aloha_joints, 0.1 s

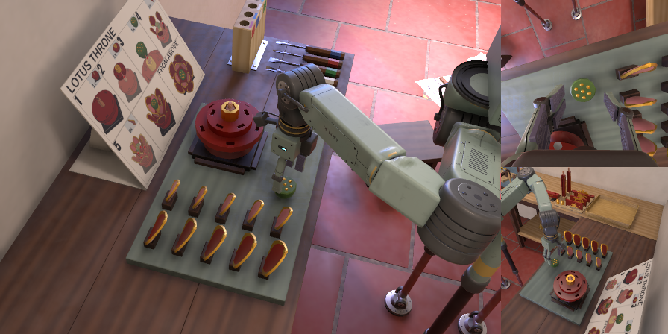R joints -87 108 80 132 71 85 -29, 555 107 96, 0 0 -100, 28 96 0, 66. Torso joints 606. Base. Camera 486 835 971, 13 -63 -76, -97 -26 5
[-1.520, 1.884, 1.402, 2.301, 1.231, 1.485, -0.512, 0.55, 0.606, 0.000, 0.000, 0.000]

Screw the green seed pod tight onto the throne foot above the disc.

[-1.516, 1.883, 1.408, 2.300, 1.235, 1.484, -0.510, 0.55, 0.606, 0.000, 0.000, 0.000]
